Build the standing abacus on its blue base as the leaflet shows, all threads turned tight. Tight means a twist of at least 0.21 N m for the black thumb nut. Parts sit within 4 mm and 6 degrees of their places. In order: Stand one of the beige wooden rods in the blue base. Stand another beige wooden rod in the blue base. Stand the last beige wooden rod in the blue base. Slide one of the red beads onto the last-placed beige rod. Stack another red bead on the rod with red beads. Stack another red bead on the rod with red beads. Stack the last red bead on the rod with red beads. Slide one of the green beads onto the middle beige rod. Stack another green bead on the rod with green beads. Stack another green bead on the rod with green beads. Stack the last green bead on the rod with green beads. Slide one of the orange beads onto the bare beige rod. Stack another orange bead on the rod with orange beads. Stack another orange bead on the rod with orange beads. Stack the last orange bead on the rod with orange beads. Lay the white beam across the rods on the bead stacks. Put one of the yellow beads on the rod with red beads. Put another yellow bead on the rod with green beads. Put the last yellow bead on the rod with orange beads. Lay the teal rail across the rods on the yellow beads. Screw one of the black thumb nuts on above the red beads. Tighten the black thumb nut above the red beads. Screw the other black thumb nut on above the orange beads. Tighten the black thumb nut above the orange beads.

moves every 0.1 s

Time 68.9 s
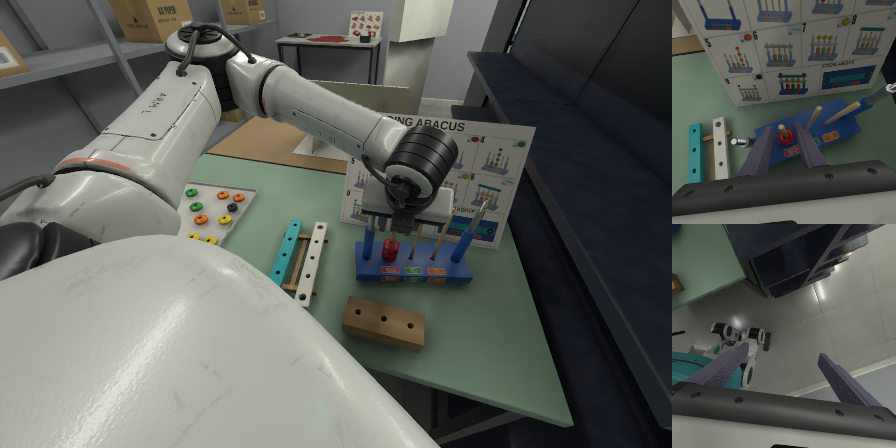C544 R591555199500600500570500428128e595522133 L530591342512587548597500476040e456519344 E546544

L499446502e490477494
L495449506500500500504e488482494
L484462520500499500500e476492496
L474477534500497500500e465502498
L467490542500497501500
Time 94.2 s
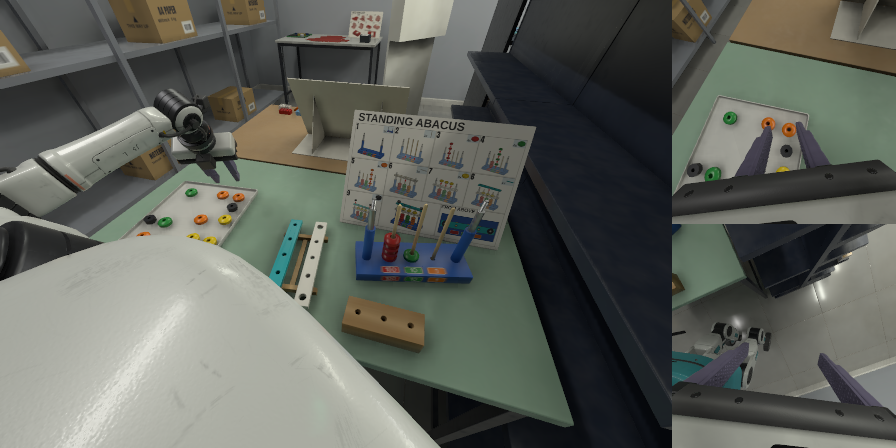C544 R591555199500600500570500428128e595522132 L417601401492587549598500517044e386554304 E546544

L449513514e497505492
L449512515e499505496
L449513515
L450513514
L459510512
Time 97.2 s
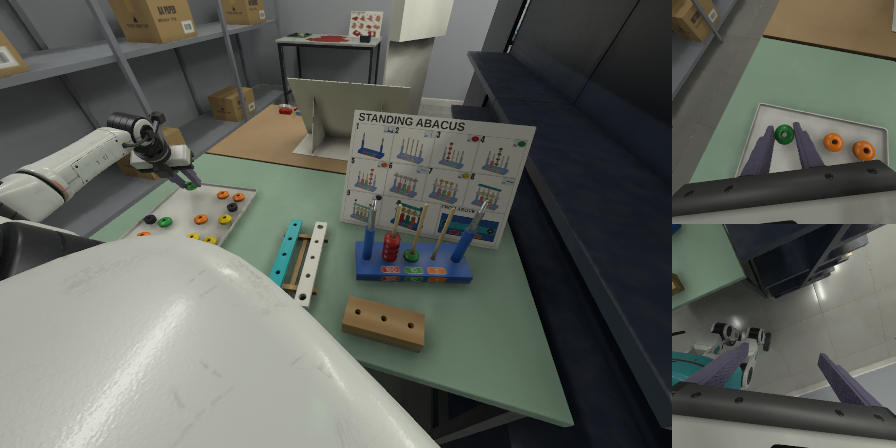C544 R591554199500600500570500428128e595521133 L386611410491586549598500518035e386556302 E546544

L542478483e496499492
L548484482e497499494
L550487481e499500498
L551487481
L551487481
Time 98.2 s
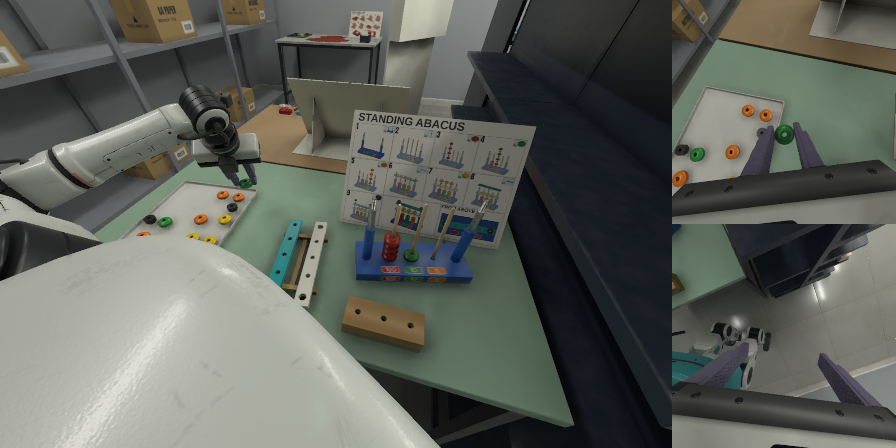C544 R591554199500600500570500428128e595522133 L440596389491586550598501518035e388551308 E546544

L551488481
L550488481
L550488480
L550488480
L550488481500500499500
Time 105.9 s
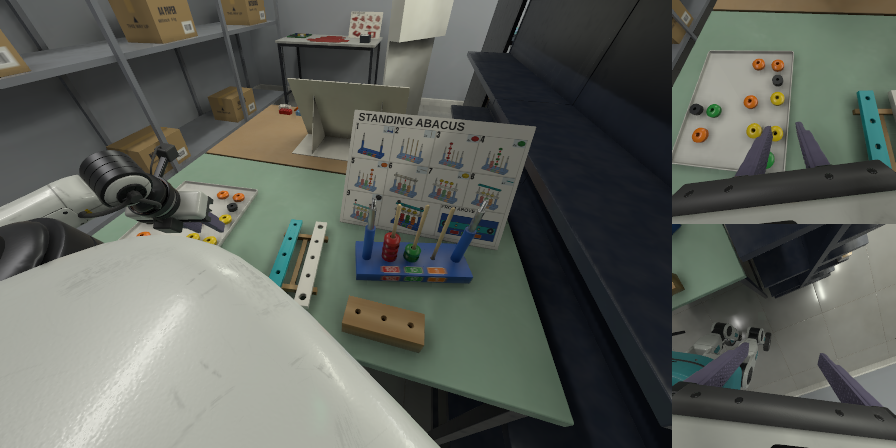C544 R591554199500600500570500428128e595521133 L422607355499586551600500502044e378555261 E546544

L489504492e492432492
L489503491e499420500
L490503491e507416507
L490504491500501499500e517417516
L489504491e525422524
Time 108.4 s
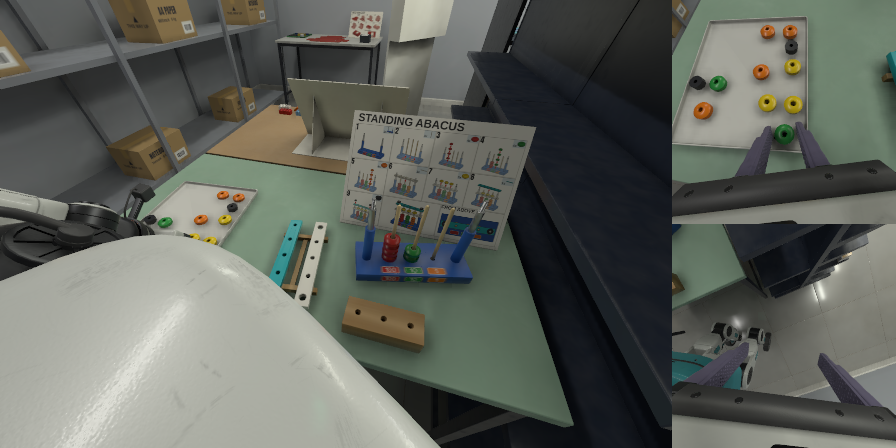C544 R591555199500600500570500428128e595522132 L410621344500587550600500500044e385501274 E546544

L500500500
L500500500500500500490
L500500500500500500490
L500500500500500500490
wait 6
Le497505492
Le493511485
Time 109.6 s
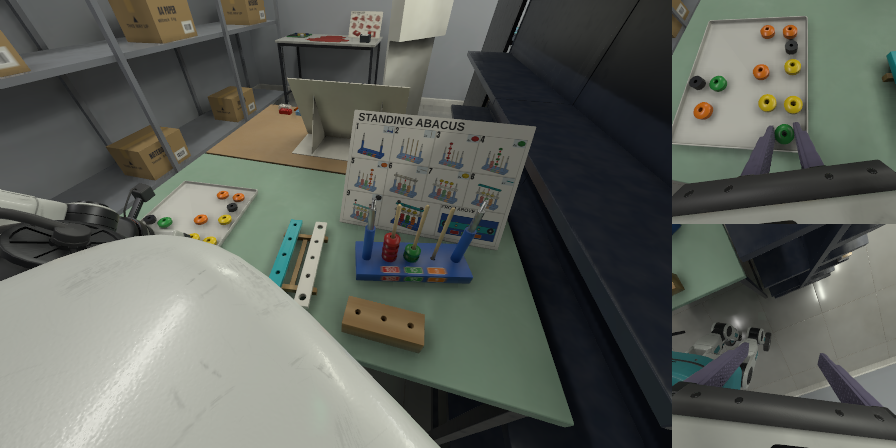C544 R591555199500600500570500428128e595522132 L410620344500587550600500500034e384502273 E546544

Le492514483
L500500500e492516483
L500498501e494514484
L503484505e504492495
L509470511e513471507
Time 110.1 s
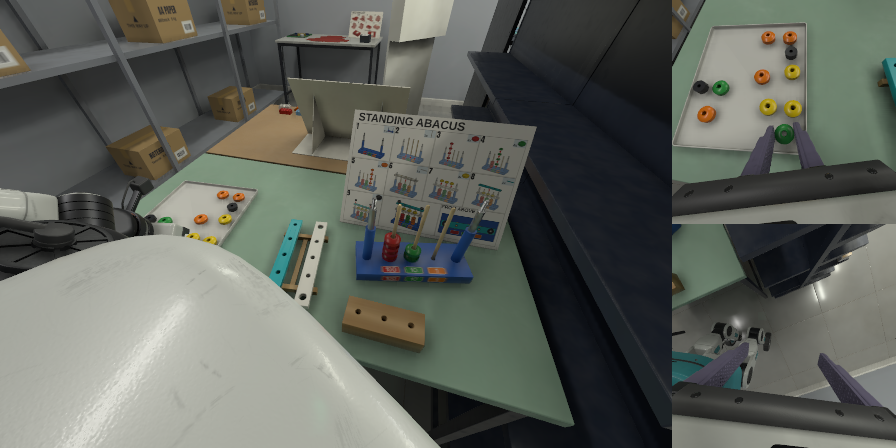C544 R591554199500600500570500428128e595522133 L411617345500587550600500500034e382507266 E546544

L519471522500499500500e512475522
L528479534501498500500e505493535
L533486539501498500500e501506541
L535488539500498499500e501513542
L539487534e502516540
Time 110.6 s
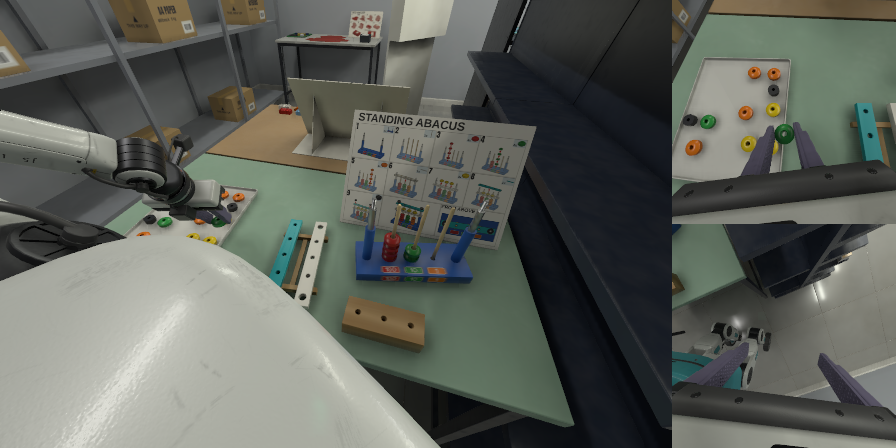C544 R591554199500600500570500428128e595522132 L425606362498587549600500503034e386503285 E546544

L543485528501498500500
L546485519
L549484510501498500500
L551484500501498500500
L551485494500498500500
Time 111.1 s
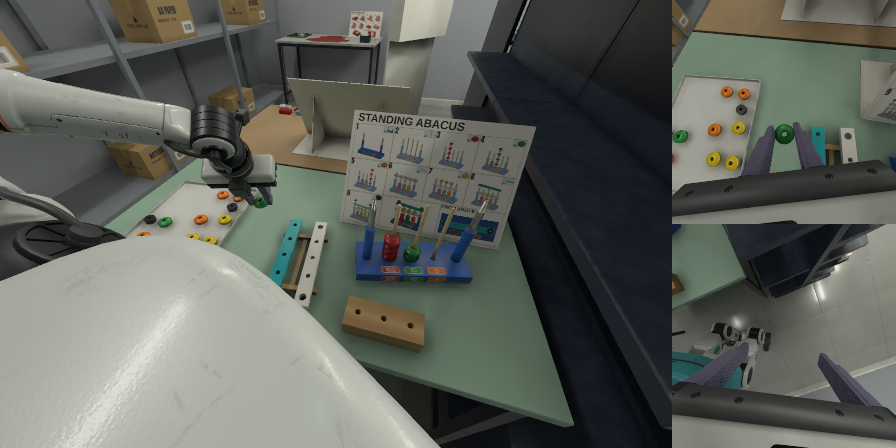C544 R591555199500600500570500428128e595522132 L454597370496587550600500507034e390515307 E546544

L550485490500498500500
L549485489500498500500
L549485488500498500500
L548486489500498500500e550558544
L542488491501498500500e551547534
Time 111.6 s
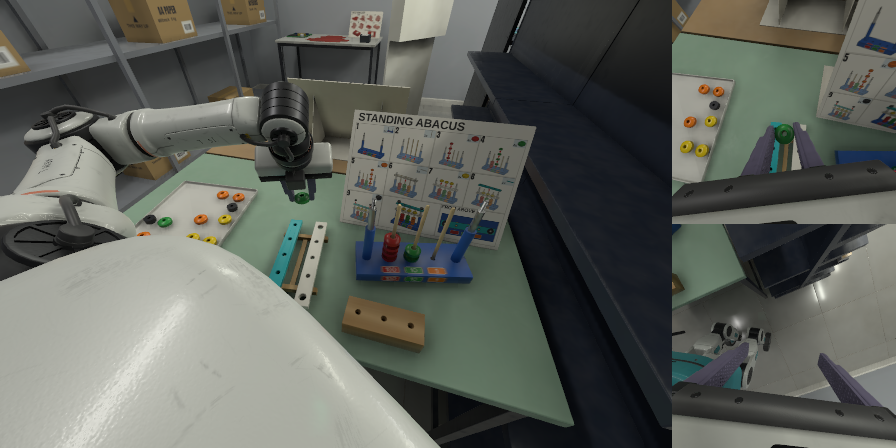C544 R591554199500600500570500428128e595522132 L479589364495587549599500510034e408542331 E546544

L535489492e546532524
L530491492500499500500e541514518
L532491492500499500500e538493517
L535490492500499500500e537478516
L536489491e536475514
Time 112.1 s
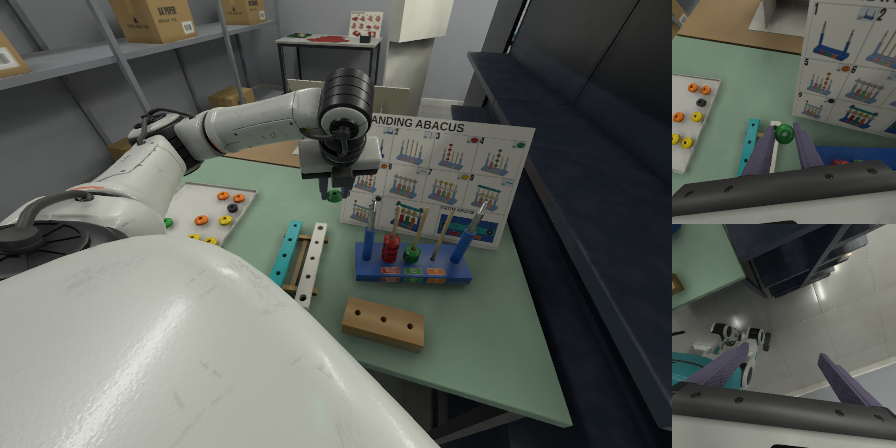C544 R591555199500600500570500428128e595522132 L500584360493587549599501513034e432547342 E546544

L540487490500499499500e543473511
Re500500501 L546485489500498499500e549473508
L550484488e554473503
L550485487500499499500e553473498
L550485487500499499500e550468493
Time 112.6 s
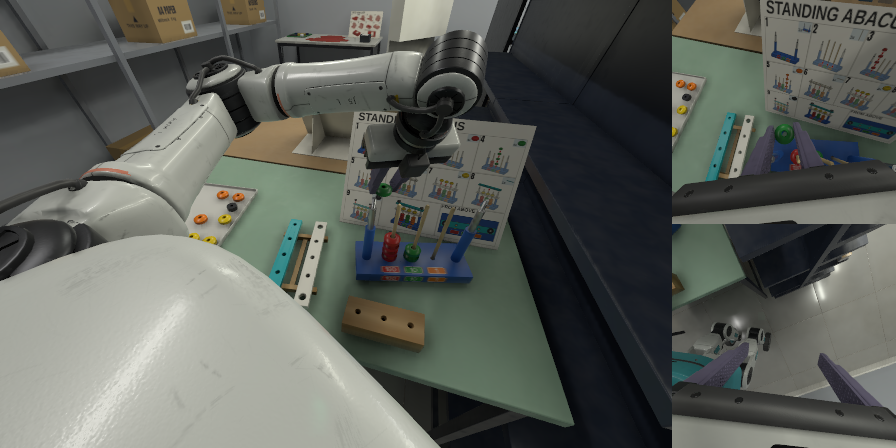C544 R591554199500600500570500428128e595522133 L525575353491587549599500516034e459531345 E546544

L548486488500499499500e546464488
L539488490500499499500e535470487
L528491493e523478489
L515495497e511489494
Le503496498
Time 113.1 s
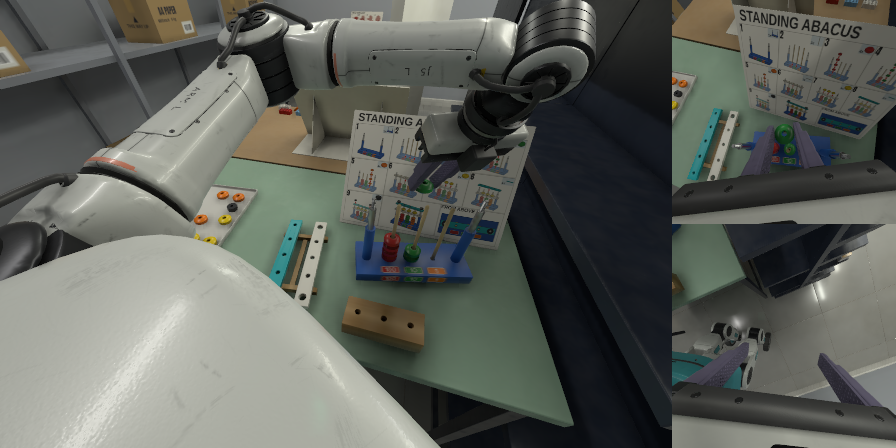C544 R591555199500600500570500428128e595522133 L541570349491587549598500518034e476517340 E546544

hold
L500500500
L500500499
L502503490e505493496
L504505478e509485492
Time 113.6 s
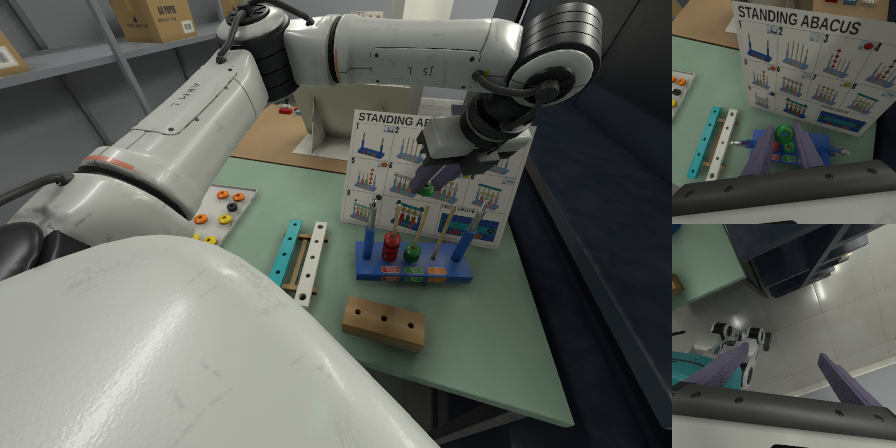C544 R591554199500600500570500428128e595522132 L541570348492587549598500518034e476516339 E546544

L504507480e509487493
L502510491e505493496
L500515498e501496498
L500519500e501496498
L500529500e503504500
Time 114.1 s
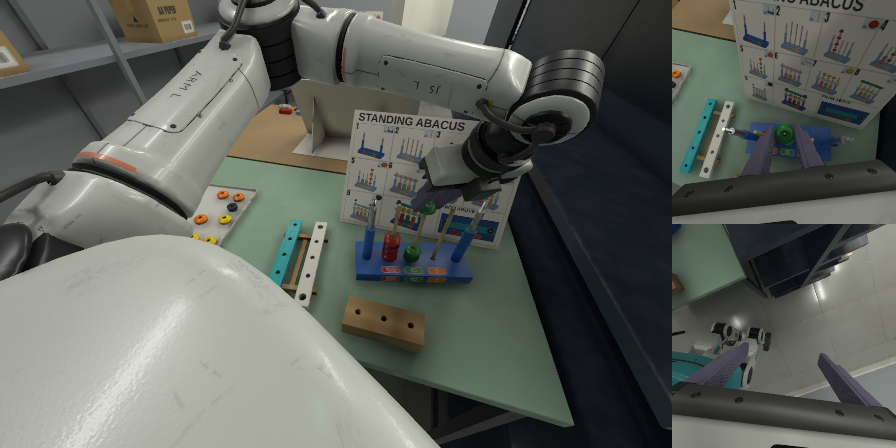C544 R591554199500600500570500428128e595522132 L542577342491587549598500518034e479511337 E546544

L500541499
L500549500
L501549500
L500540500
L500528500500500500510
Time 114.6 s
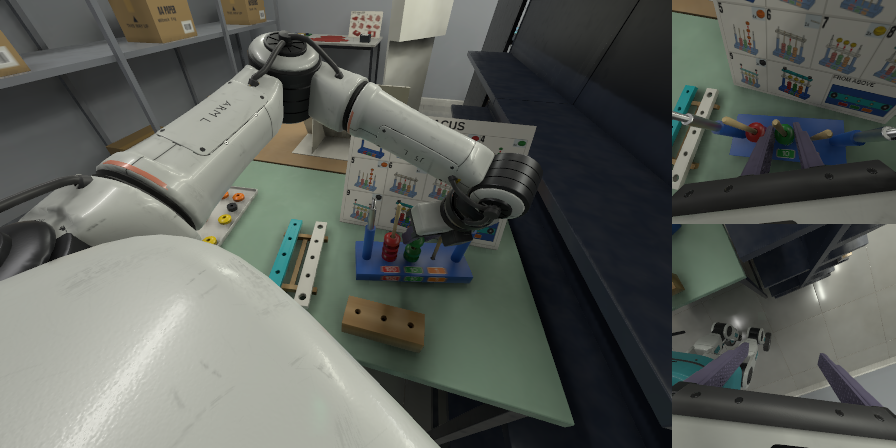C544 R591554199500600500570500428128e595521133 L542602342491586549598500518034e482522339 E546544

L500516500500500500506
hold
hold
L500500500
hold
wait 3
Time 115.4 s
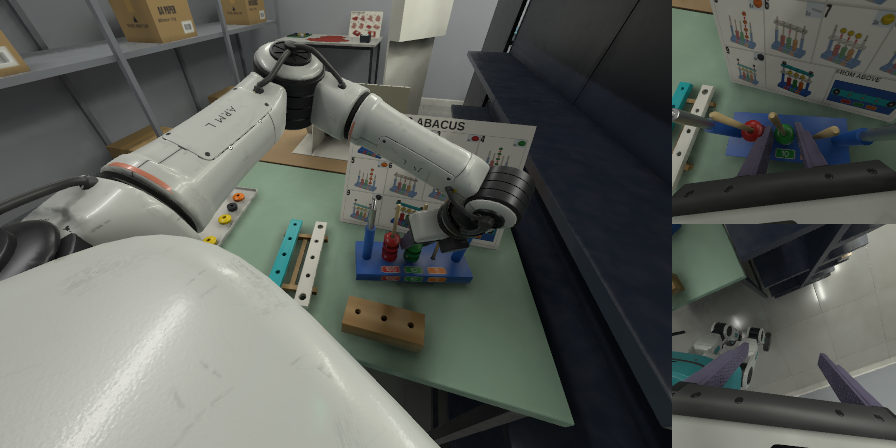C544 R591554199500600500570500428128e595521133 L542605342491586549598500518040e483524339 E546544

L500480500
L500459500e493477498
L500449500e491473497
L499447500e491474496
L498446501e491475495
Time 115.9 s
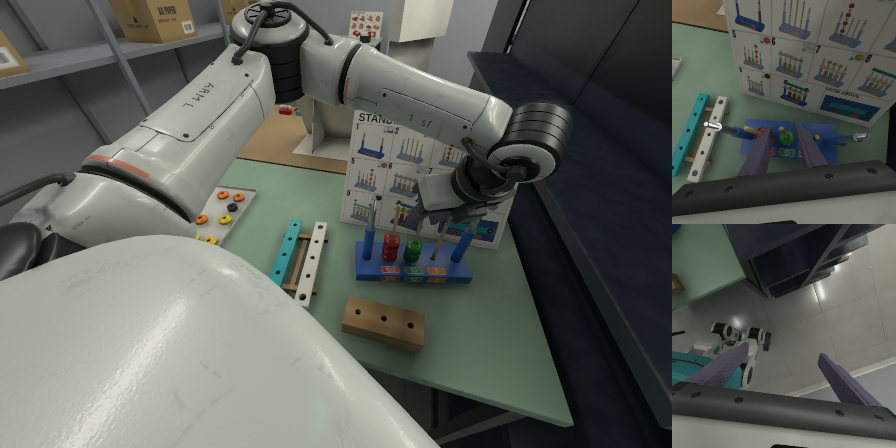C544 R591555199500600500570500428128e595522133 L542585342492587549598500518040e480514338 E546544

L493448502500499500504e488475494
L476462505500498500500e476474496
L458477508500496500500e461481502
L448490511500495500500
L446499512500495501500e451498505
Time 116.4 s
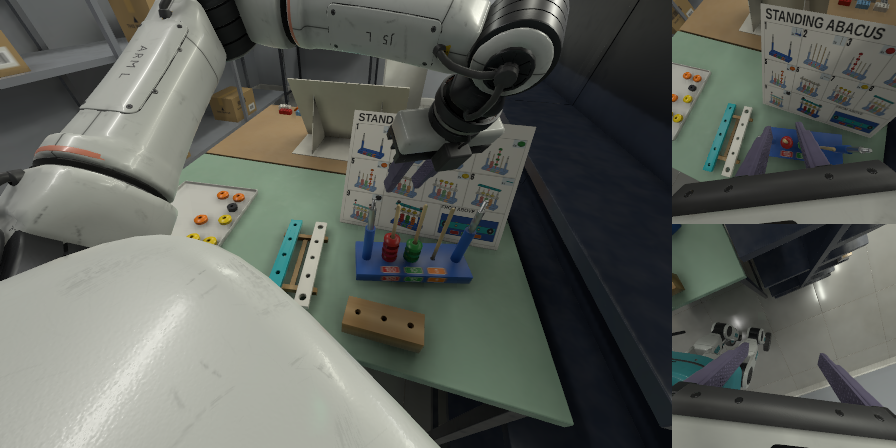C544 R591555199500600500570500428128e595522133 L526567346490587549597499522044e463504338 E546544

L446505512500495501500e450499502
L446508511500495501500e449507502
L445511511500495501500e450516501
L446513511500495501500
L447514511500494501500
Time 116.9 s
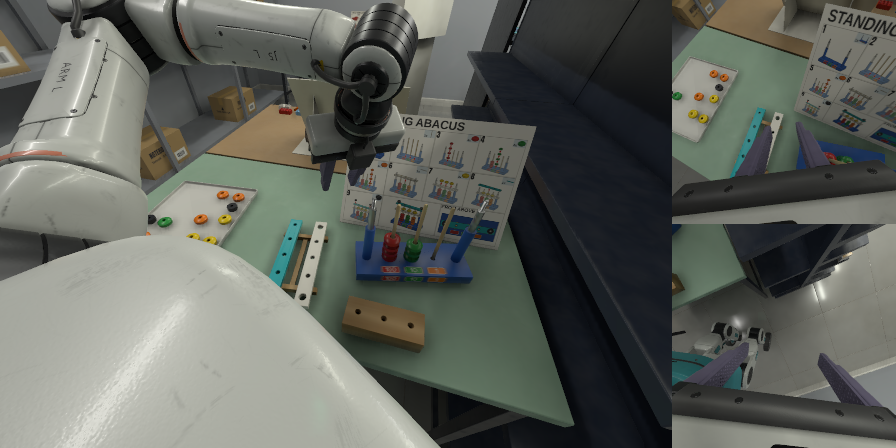C544 R591555199500600500570500428128e595522132 L500570351486587548596499530044e434510338 E546544

L447516511500494501500
L448518510500495501500
L448517510500495501500
L448517511500495501500
L448517511500495501500
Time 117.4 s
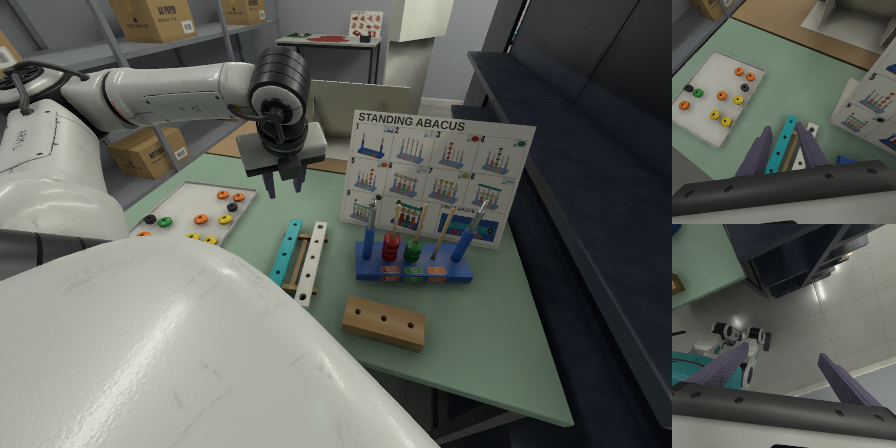C544 R591554199500600500570500428128e595522132 L468580357481587546592499539044e406532330 E546544

L448517511500495501500
L448517511501495501500e465538460
L447517510501495501500e467525455
L447516511501494501500e470512454
L447516512501494501500e474503455
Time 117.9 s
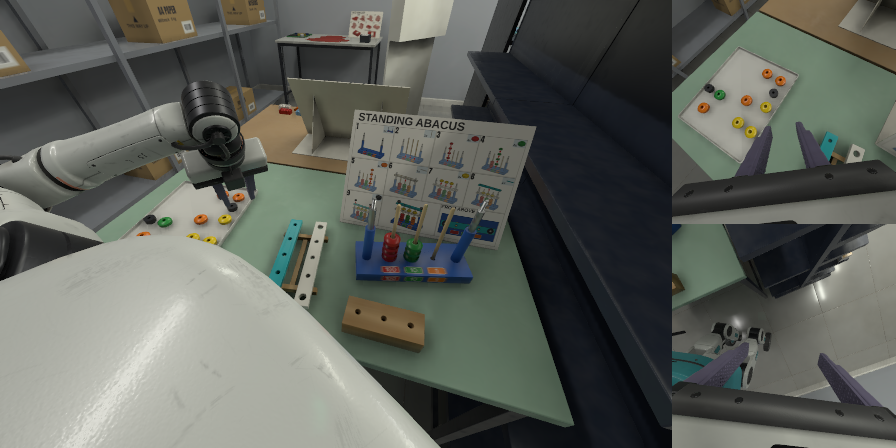C544 R591555199500600500570500428128e595522133 L440590363477587544588499548044e387550307 E546544

L447516511500495501500
L448516511500496501500
L448516511501495500500
L448517510501495500500e493507468
L448517510501495501500e495507473
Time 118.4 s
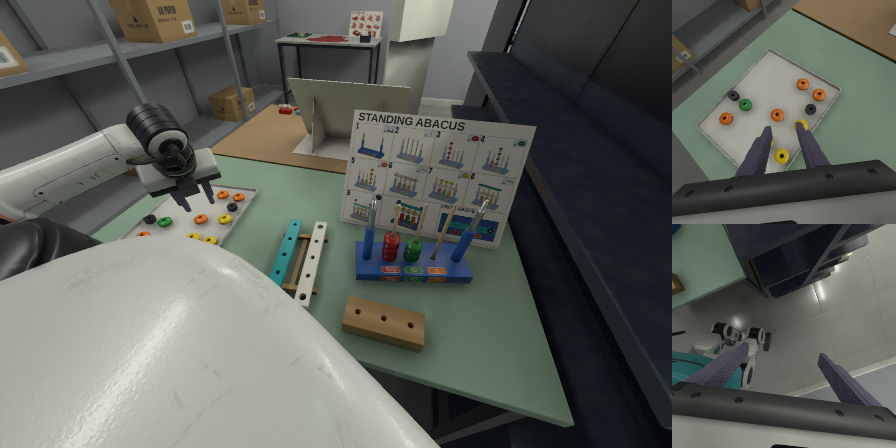C544 R591554199500600500570500428128e595521133 L413598368473587541583500555044e379552286 E546544

L449517511500495501500e496504479
L449517510500496500500e498504483
L450517510500496500500e499504487
L452516509501496500500e500503492
L464512508501496500500e500502496
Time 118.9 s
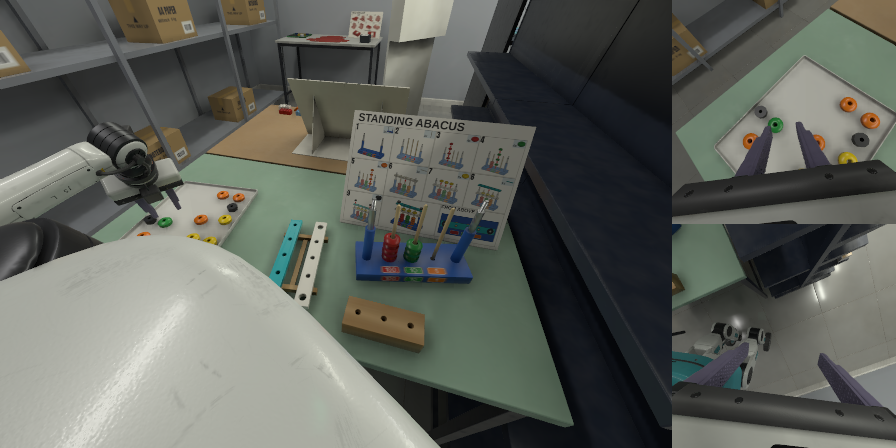C544 R591555199500600500570500428128e595522132 L383609374469587539578500562044e378555278 E546544

L476508505e500501499
L489503503e500500500
Le500500500
hold
hold
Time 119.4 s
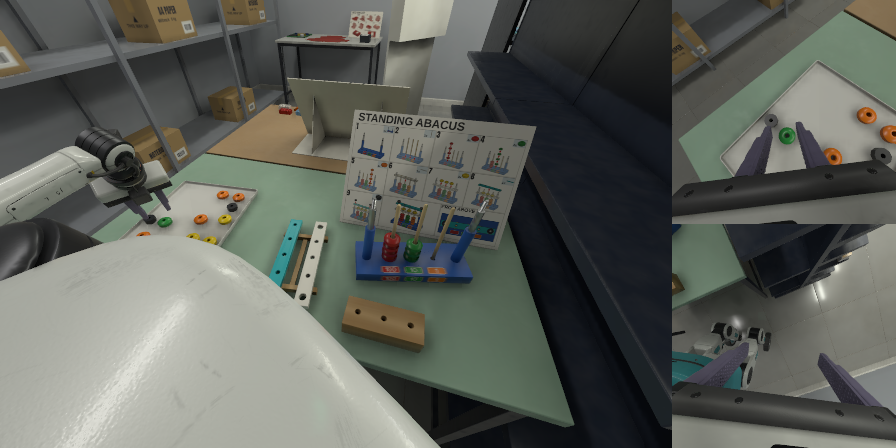C544 R591554199500600500570500428128e595522133 L376611376469587538577500564044e378555277 E546544

L501512501
L502522502
L501522502500501500500
L501517501e502507500
L501509500e501505498
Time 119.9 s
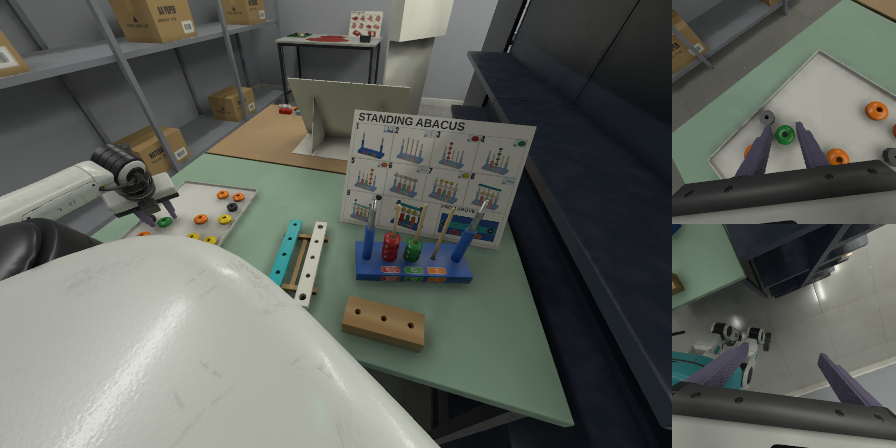C544 R591554199500600500570500428128e595522132 L377620376468587539577500563044e379557278 E546544

Le500501500
hold
hold
L500500500500500500460
L500500500500500500460
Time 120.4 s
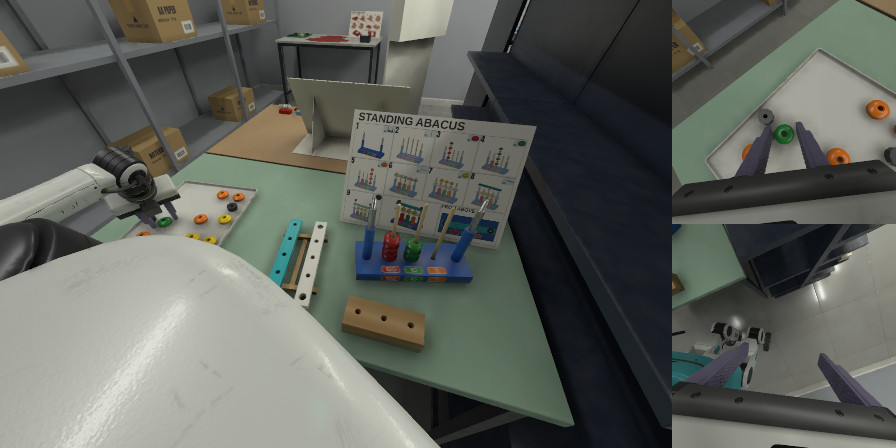C544 R591554199500600500570500428128e595521133 L377620376469587539577500563044e379557278 E546544

L500500500500500500460
L500500500500500500462
hold
hold
L506483499
L514468499
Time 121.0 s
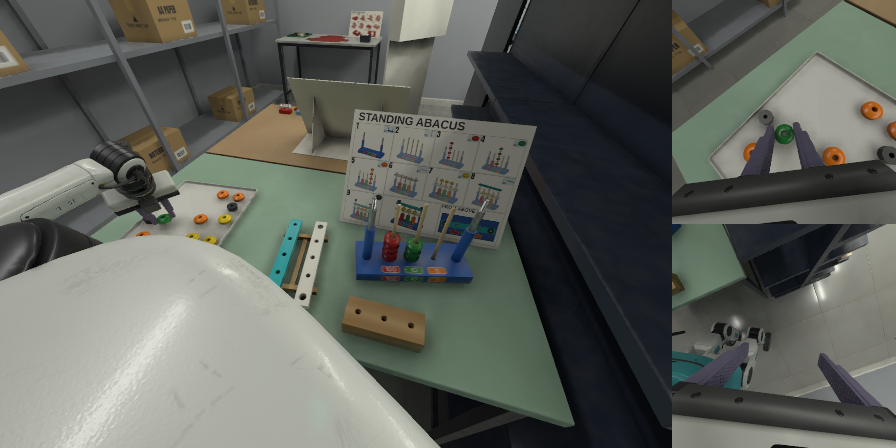C544 R591554199500600500570500428128e595521132 L378617376469587539577500563034e379556277 E546544

L530469498500502500500e500495507
L543478497500504500500e501497510
L549484497500505500500e502496515
L551487496499505500500e503498519
L552488497499505500500
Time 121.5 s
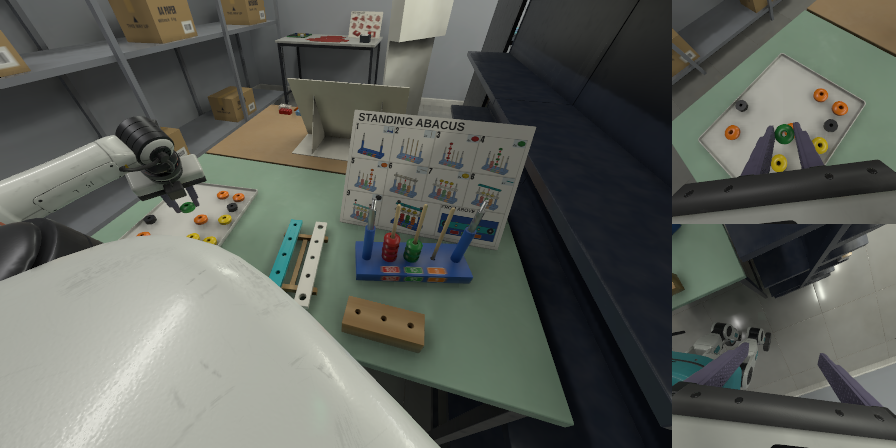C544 R591554199500600500570500428128e595522133 L403604374471586541582500557034e379554284 E546544

L552488497500505500500
L551488496500504500500
L551488496499504499500e511493534
L552488497499505499500e514494536
L552488497500505500500
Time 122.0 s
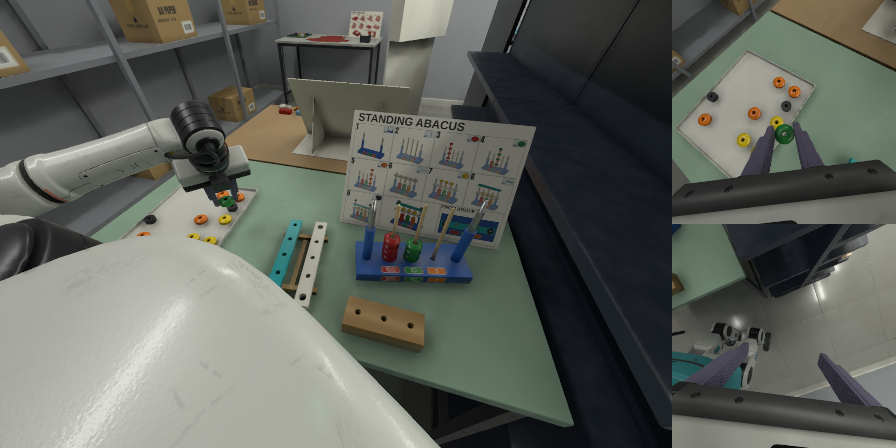C544 R591555199500600500570500428128e595522132 L431598372475586543587500550034e384550301 E546544

L551488496500505500500
L551488496500505499500
L552488496500505499500
L552488496499504500500
L552488495499504500500
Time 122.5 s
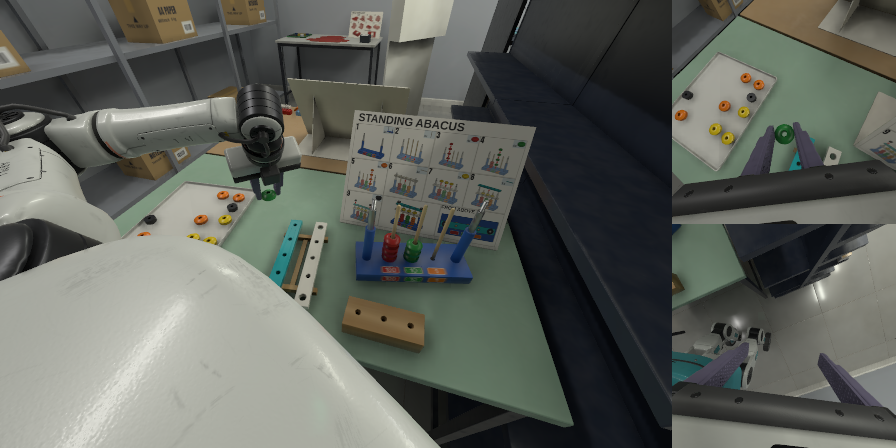C544 R591555199500600500570500428128e595522132 L460591370478586545591501542034e399539323 E546544

L551487494500505499500
L550487493500505499500
L551488491500505499500
L551488490500505500500e544477521
L550488489500505500500
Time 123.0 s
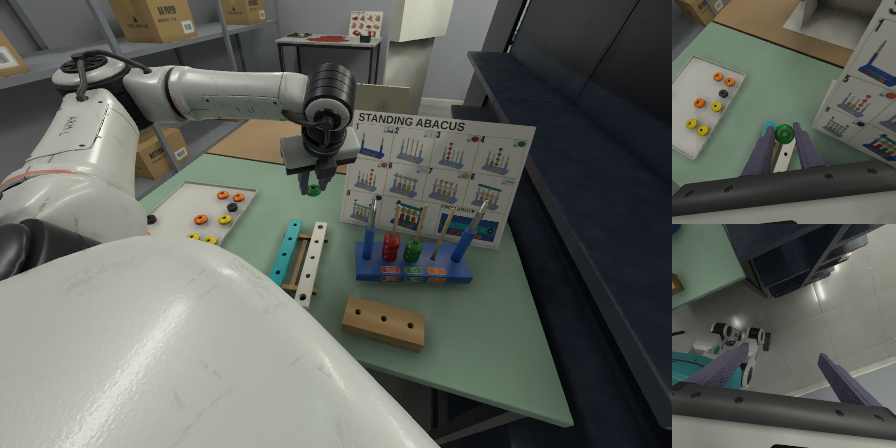C544 R591555199500600500570500428128e595522132 L488584365482586547594501534034e422527339 E546544

L549487487500505499500
L549488485499505499500
L549488485499505499500
L550487486500505500500e547483502
L550487485500505500500
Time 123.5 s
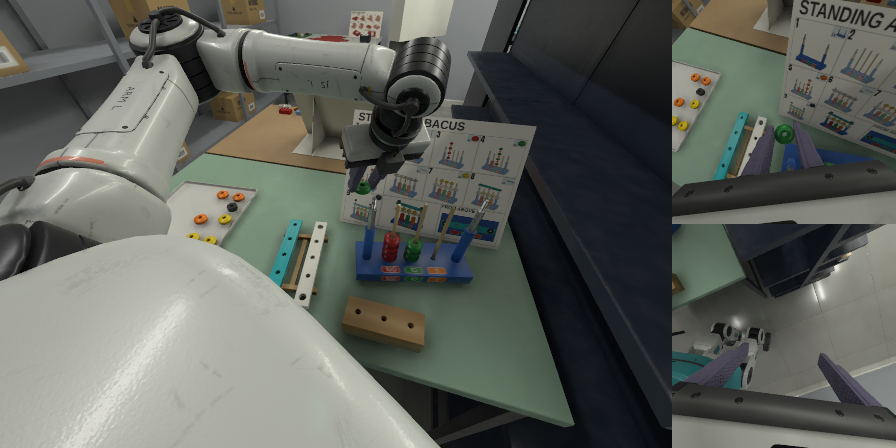C544 R591554199500600500570500428128e595521133 L515576358486587548597501526034e449518343 E546544

L550488485500505499500e545481494
L549488485500505499500e543479490
L547488486500505499500e541484488
L538490488500504499500
L527493492
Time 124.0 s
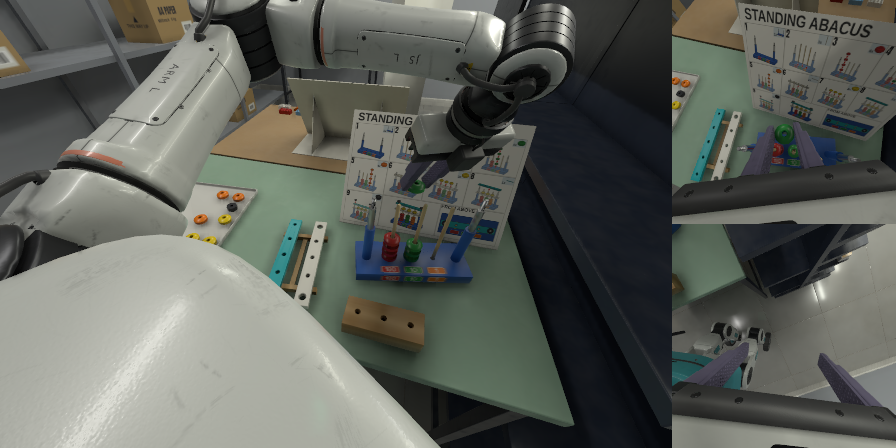C544 R590554199500600500570500428128e595521133 L537571351490587549598501519034e472509338 E546544

L514497496
L505499499500501500500
hold
hold
L500502488
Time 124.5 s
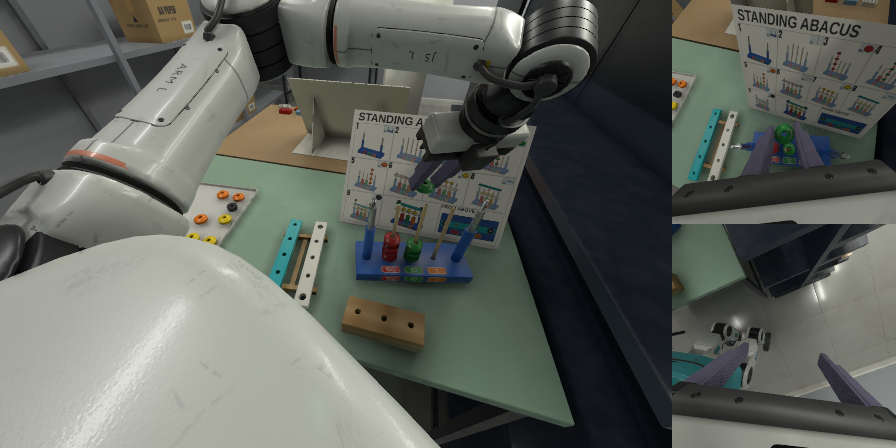C544 R591554199500600500570500428128e595521133 L541570349491587549598500518034e475509337 E546544

L501505478
L501508483
L501510493500500500500
L500513499
L500517500
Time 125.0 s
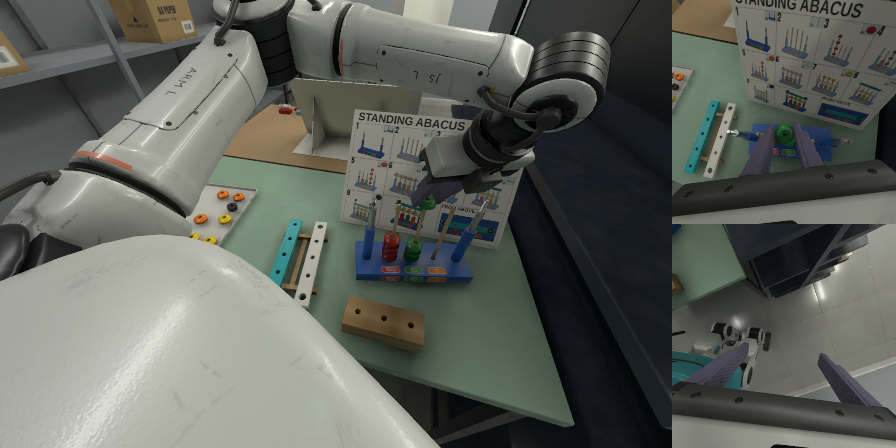C544 R591554199500600500570500428128e595521133 L542575343491587549598500517034e478510337 E546544

L501527499
L502537498
L502543498
L501542499
L500534499
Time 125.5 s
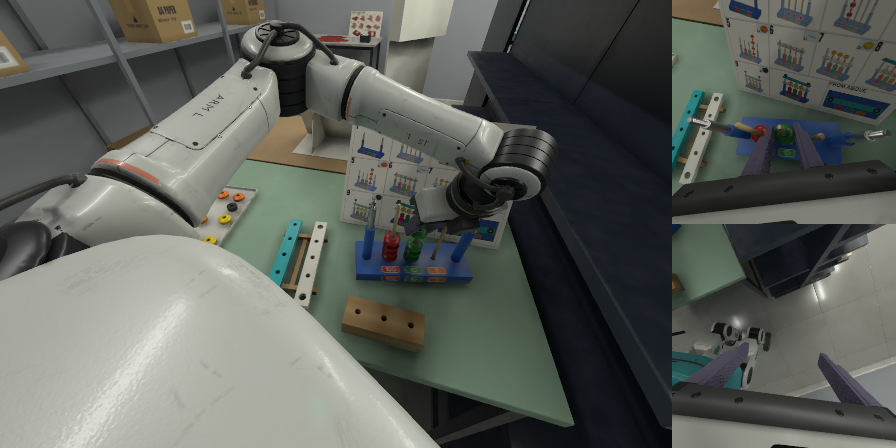C544 R591554199500600500570500428128e595521133 L542596342491587549598501518034e481520339 E546544

L500523500500500499510
L500512500500500500506
hold
hold
hold
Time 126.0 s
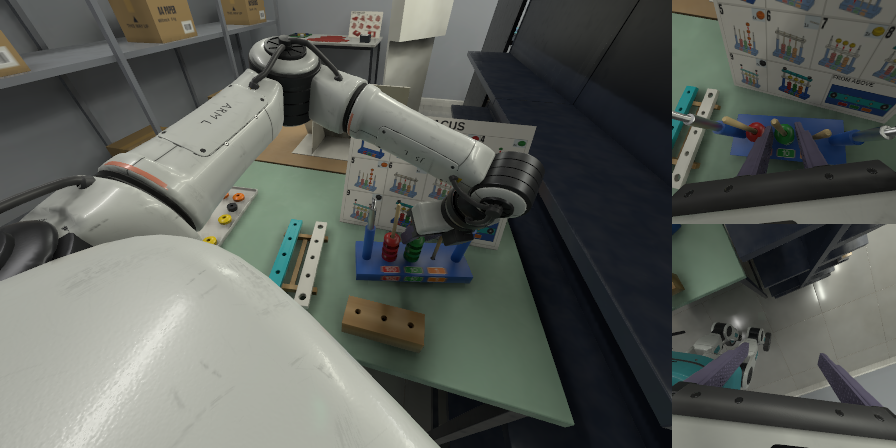C544 R591554199500600500570500428128e595521133 L542601342491586549598500518040e482523339 E546544

hold
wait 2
L500480500e496487499
L500459500e494477497
L500449500e492474496
L498448501500500500504
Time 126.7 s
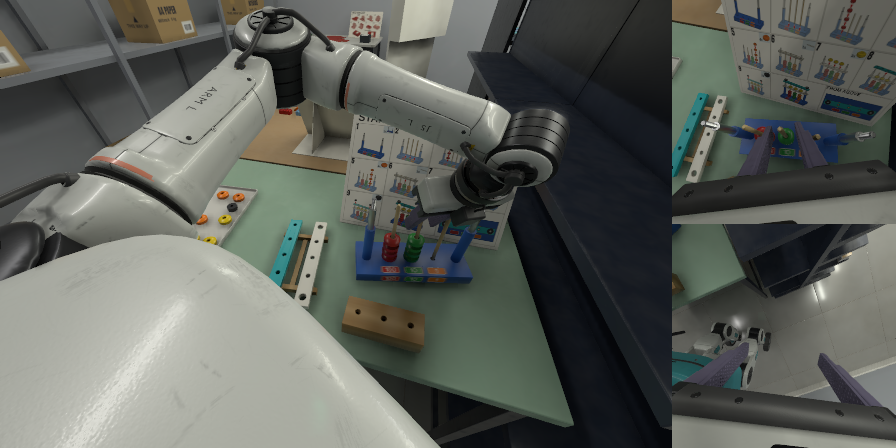C544 R591555199500600500570500428128e595522133 L542586342491587549598500517040e480515338 E546544

L492449503
L483455504e478471495
L467471508e465477500
L454487512e454493507
L448499515e448504509
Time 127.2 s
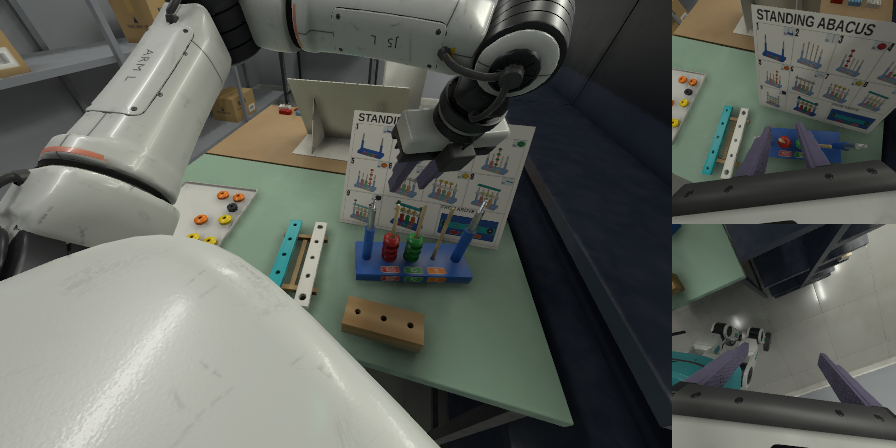C544 R591555199500600500570500428128e595522133 L529567346492587549599500517044e464505338 E546544

L448505515
L448510514
L448513514
L449516514
L450517513
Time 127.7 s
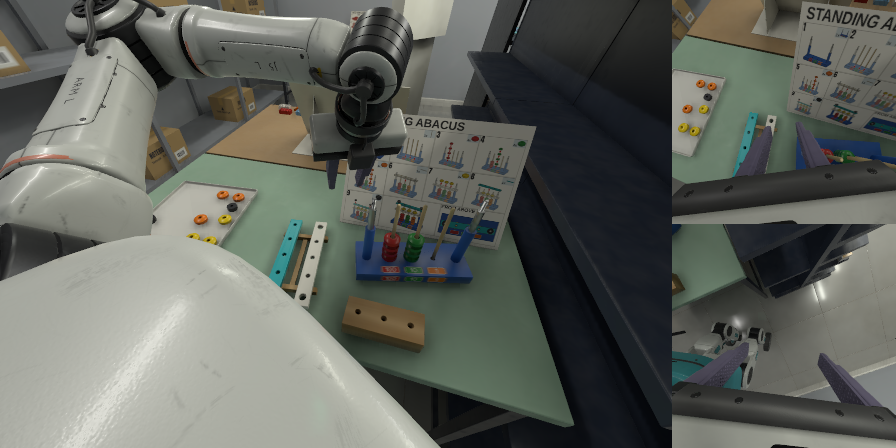C544 R591554199500600500570500428128e595522132 L503571353492587549599499517044e433515340 E546544

L450518513
L450519513
L451519513
L451519513
L451519513
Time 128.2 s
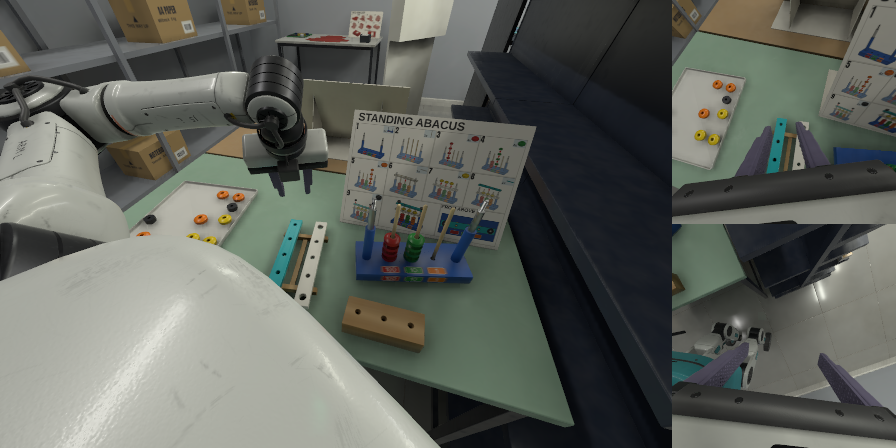C544 R591554199500600500570500428128e595522132 L473583361492587549599499517044e404535328 E546544

L450519513
L450519513501499501500e465536455
L450519513e472534453
L451519514e477528453
L451519513e482523454
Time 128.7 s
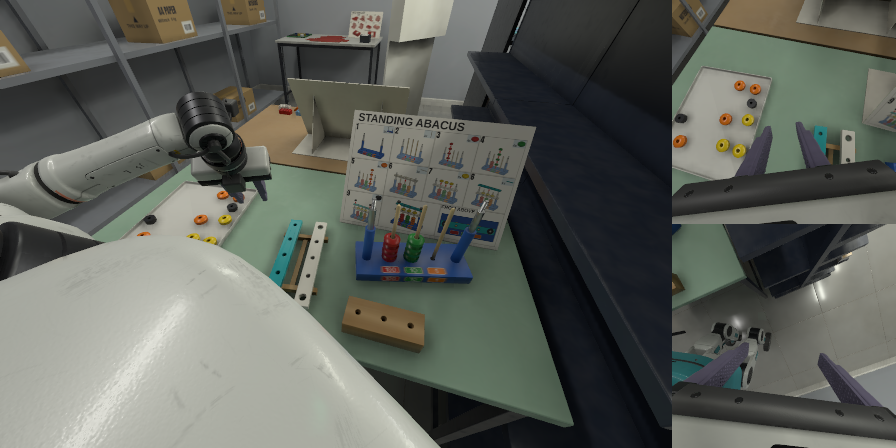C544 R591555199500600500570500428128e595522132 L449593367492587549598500517044e386554303 E546544

L450519513e487519457
L451519513e491515461
L451519513e493510465
L451518513e495507470
L451518513e497506476
